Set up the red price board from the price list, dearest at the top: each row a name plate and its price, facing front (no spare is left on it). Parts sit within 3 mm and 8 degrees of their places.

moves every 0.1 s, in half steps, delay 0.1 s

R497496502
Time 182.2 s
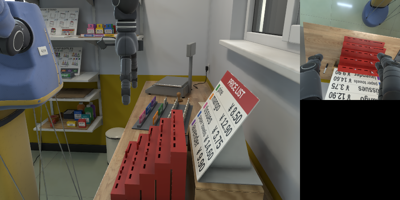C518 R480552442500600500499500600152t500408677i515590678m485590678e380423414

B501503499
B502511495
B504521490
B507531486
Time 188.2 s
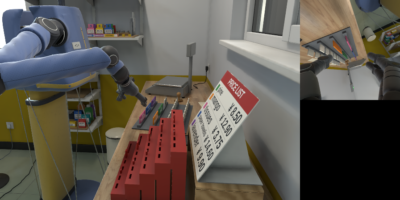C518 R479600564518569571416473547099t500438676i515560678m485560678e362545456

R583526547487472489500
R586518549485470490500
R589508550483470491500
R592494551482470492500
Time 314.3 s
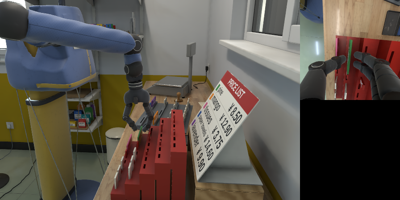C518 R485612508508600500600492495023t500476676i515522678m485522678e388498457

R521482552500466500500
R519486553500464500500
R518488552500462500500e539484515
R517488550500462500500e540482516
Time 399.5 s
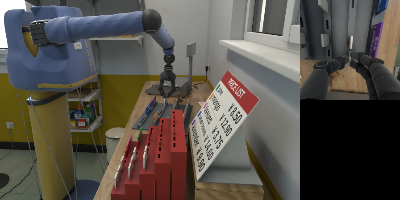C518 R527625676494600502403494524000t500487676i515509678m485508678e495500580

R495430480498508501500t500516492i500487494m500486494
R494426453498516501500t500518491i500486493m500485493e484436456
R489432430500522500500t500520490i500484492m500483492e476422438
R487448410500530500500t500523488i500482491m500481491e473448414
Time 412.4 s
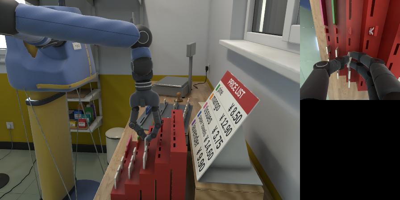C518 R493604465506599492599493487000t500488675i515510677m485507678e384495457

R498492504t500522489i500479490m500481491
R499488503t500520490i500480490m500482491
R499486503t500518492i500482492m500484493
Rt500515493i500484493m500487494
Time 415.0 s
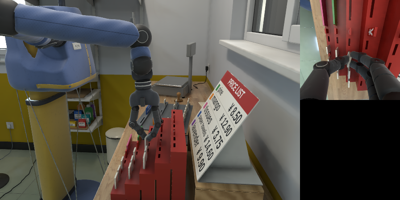C518 R493603466507599492599492487000t500487676i515510677m485508678e383495457

R498492504
hold
hold
hold
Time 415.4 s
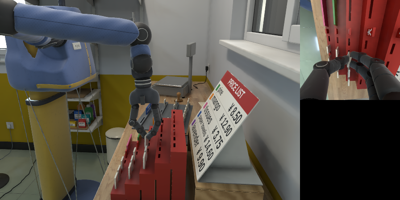C518 R493601466507599492599492487000t500487676i515510678m485508678e383495457

R498496504500498500500
R498496504500494500500
R497496502500490500500
R498496501500486500500
R499496503502484499500
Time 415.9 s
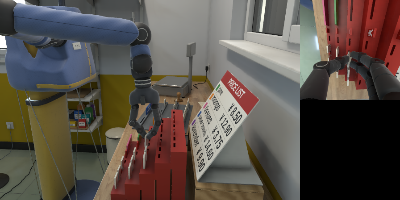C518 R493601466507599492599492492000t500487676i515510678m485508678e383495457

R499496503502486499500
R498496504502486499500
R498496504500486500500
R499496503500488500500
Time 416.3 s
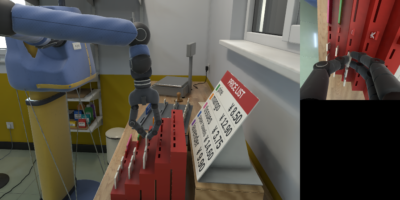C518 R493601466508600495600492503000t500487676i515510678m485508678e382496456

R499496503500490500500
hold
R498496504500498500500
hold
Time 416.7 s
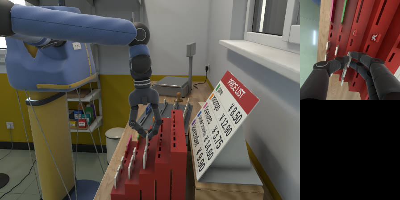C518 R493601466508600495599492510000t500487676i515510678m485508678e381496456

hold
R499498503500498500500
R499502503
R498504504502498499500
R498504504
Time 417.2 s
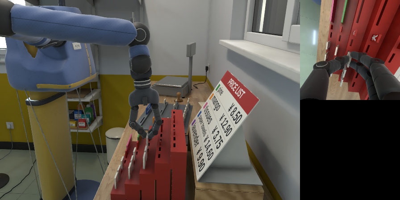C518 R494602466508600496599492511000t500487676i515510678m485508678e381496456

R497504502
R498506504
R498506504e505498501
R499506503
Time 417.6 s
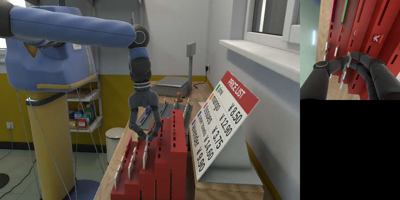C518 R493604466509600496599492512000t500487675i515510678m485508678e381497456

R499510503t500517492i500482491m500485493
R497496502t500521489i500479489m500482491
hold
hold
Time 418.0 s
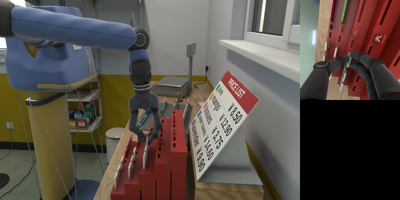C518 R493604466509600496599492512000t500488675i515510677m485507678e381496456

Rt500521490
hold
hold
Rt500516493i500483492m500486494
R500496504t500515493i500484492m500487494
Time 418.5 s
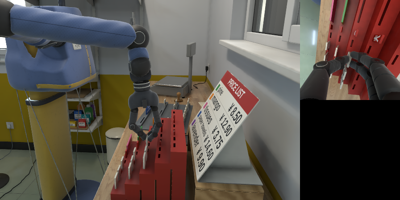C518 R493604466509600496599492512000t500488675i515510677m485507678e381496456

R500498504
R499500503
R499502503
R499504503
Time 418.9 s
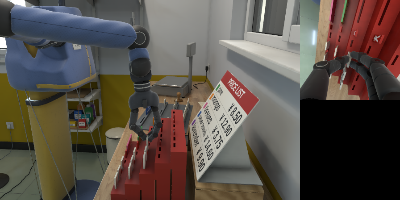C518 R494604466509600496599492512000t500487676i515510677m485507678e381496456

R498504504
R498504504
R498502504
R498502504
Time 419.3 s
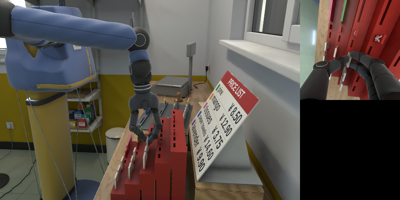C518 R494606466509600496599492512000t500487676i515510677m485507678e382497456

R498502504
hold
hold
hold
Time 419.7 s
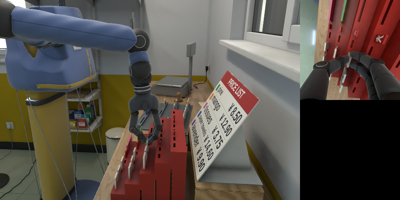C518 R494607466509600496599492512000t500487676i515510677m485507678e382497456

R499494503t500509496i500491496m500493497
Rt500501500i500499500m500499500
R499492503t500499500i500501500m500501500
R498490504t500498500i500502500m500503500
R498486504t500497499i500503499m500504499
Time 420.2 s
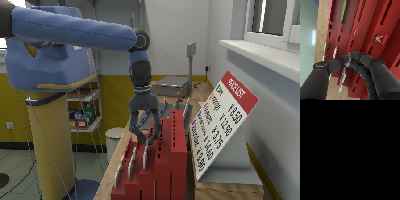C518 R494606466509600496599492512002t500486676i515511678m485508678e382497456

R498480504t500493500i500507500m500511500
R499466510498498501500t500489500i500511500m500513500
R496456521498494501500t500493501
R493456548500486500500
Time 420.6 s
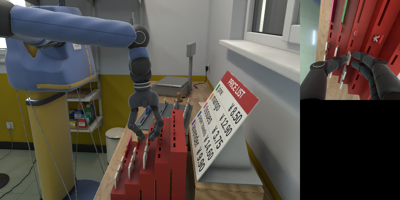C518 R494602466509600496599492512016t500479676i515518678m485518678e381496456

R490466578500476500500e501488502
R487476598500468500500e509486504
R489480605501466502500e516490504
R490488607501464502500e522490506
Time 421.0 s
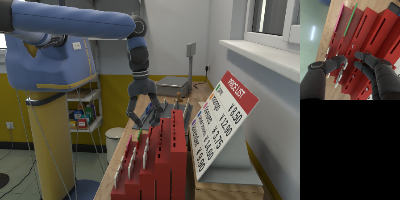C518 R492595481510599497596491528025t500475677i515523678m485523678e381493457

R493492603501462502500e527490507
R495496600503462501500e531488510
R496498597504462502500
R500502595503462501500
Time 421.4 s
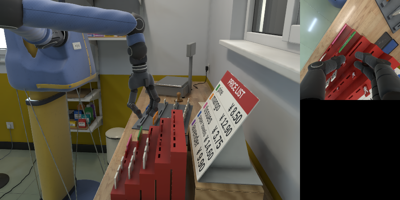C518 R491594503510600500584492553025t500475677i515523678m485523678e387489458

R503504593503462501500
R504508590501460502500
R504510588501462502500e552492518
R504512588503462501500e550490519
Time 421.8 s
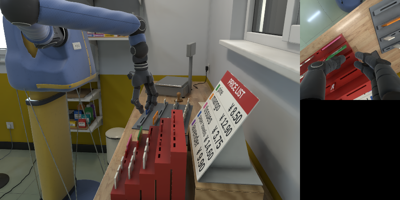C518 R492595522508600503565493575025t500475677i515523678m485523678e398488462

R505512585503462501500
R507512584501462502500
R509514583500462500500
R509514583502462499500e554498526
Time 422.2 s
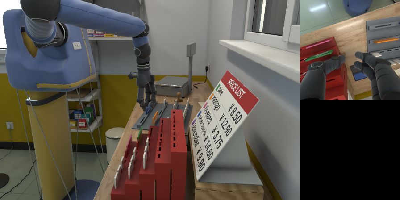C518 R493598541506600505541493591025t500475677i515523678m485523678e411485467

R506514582503462501500e557496531
R508512581501462502500e560498532
R509514583500464500500e561500534
R506514582500464500500
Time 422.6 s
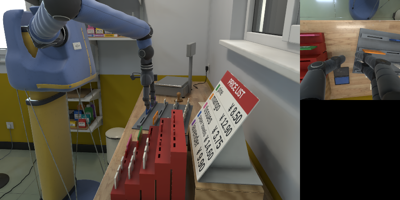C518 R496602558503600507514493599025t500475677i515523678m485523678e426484475

R503512581500462500500
R503508581502462499500
R504508583502462499500e558502545
R504508583501462502500e562498552
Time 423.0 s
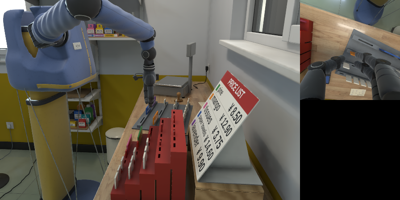C518 R497605575501600507486493599025t500475677i515523678m485523678e440484485

R504508583501462502500e560496555
R502506584500464500500
R502506587500464500500
R502506587500462500500
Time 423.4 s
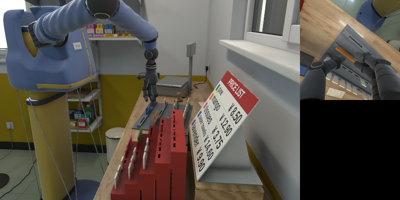C518 R498607593498600507459493591025t500475677i515523678m485523678e454482498

R503508586500462500500
R503508589500462500500e555500572
R505508592500462500500e555496579
R506508594500462500500e554502582
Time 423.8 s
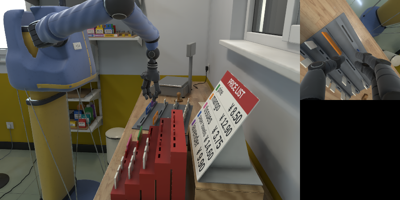C518 R499610612496600506434493575025t500475677i515523678m485523678e468482514

R505512596500464500500e552508581
R506512598500464500500e549508589
R506512603500462500500e547508593
R507514607501462497500e544508599
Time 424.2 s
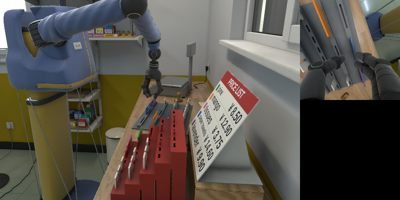C518 R501612632494600504416492554025t500475677i515523678m485523678e480482534

R507518607501464497500e541510606
R506518603500468500500
R506516594500474500500
R505518576
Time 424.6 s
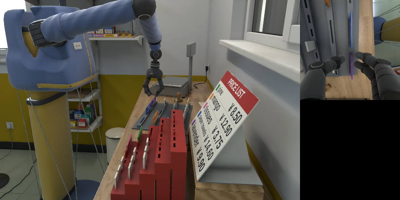C518 R503616655493600502405493529025t500475677i515523678m485523678e489484558

R505518560501496497500
R501516538
R499516522
R498512508
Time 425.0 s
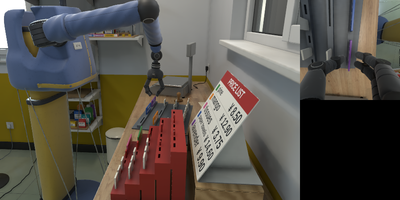C518 R504620668493600501403493523025t500475677i515523678m485523678e492488571

R499506503
R498502501
hold
hold
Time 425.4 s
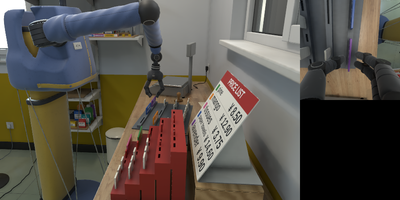C518 R504623669493600502403493523025t500475677i515523678m485523678e493490572

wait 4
R498500501
hold
hold
hold
R499508503t500505500i500496500m500495500e501502502
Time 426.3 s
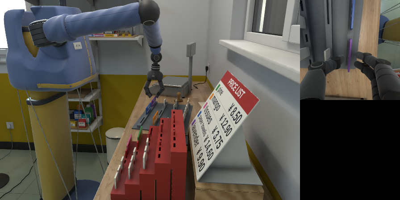C518 R504623669494600502403493523025t500475677i515523678m485523678e493490571

R499520505
R499526505t500505500i500496500
R499526505t500505500i500496500m500495500
R498518504t500505500i500496500m500495500
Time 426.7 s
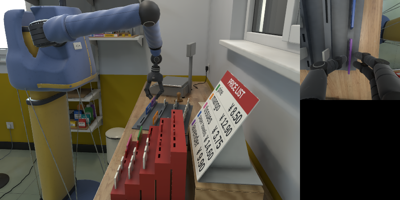C518 R504627669494600502403493523017t500480677i515520678m485519678e493492573

R497510502t500505500i500496500m500495500
Rt500505500i500496500m500495500
R499500503t500505500i500496500m500495500
R499498503t500505500i500496500m500495500
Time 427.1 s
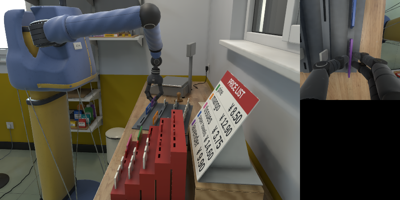C518 R504630669494600502403493523005t500487677i515515678m485513678e494494573

Rt500499500i500496501m500500499
Rt500505498i500497499m500495498
Rt500516492i500490495m500488494
R499496503t500525487i500484492m500481492
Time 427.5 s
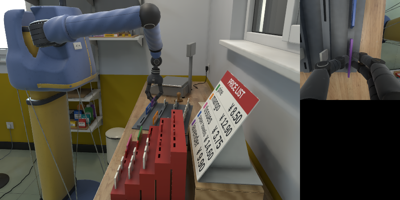C518 R504630669494600502403493523003t500487677i515513679m485512678e494494573

R499492503t500526486i500481491m500479491
R497484502
R497478502m500479490
R498466501
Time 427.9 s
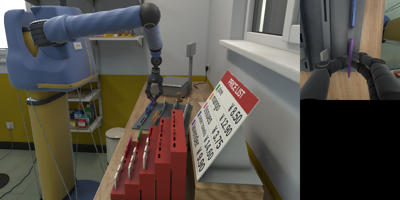C518 R504628669494600502403493523000t500489676i515512677m485511678e493492573

R499456498500502500500
R501442486500508500500
R503436468498514501500e485460458
R503434445499524503500e478462434
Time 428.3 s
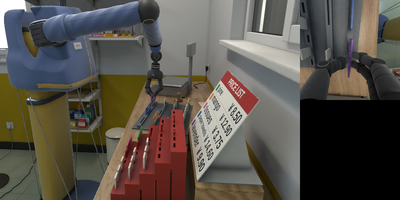C518 R504619668494600502404494526000t500489676i515512677m485511678e492487569

R503436429501532502500e471464418
R503446422500536500500e468474410
R503456425498536501500
R500466428498536501500
